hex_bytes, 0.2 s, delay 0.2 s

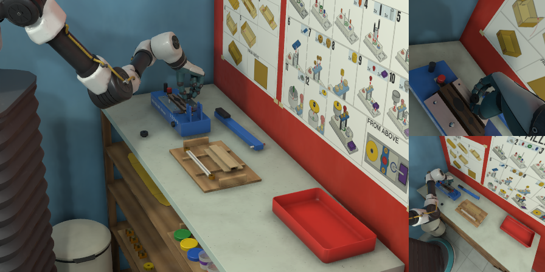R -51 778 2013, 0 100 1, 73 -1 69, 18, tips 14 30 124, 24 64 126, 6 62 125, -10 41 59, -22 41 53. Base. Camera 859, 0 42 91, 100 0 0

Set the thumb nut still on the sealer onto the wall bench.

8297D47A17FF8007E2F8F800800800800800800800800800800800800800800800800800800
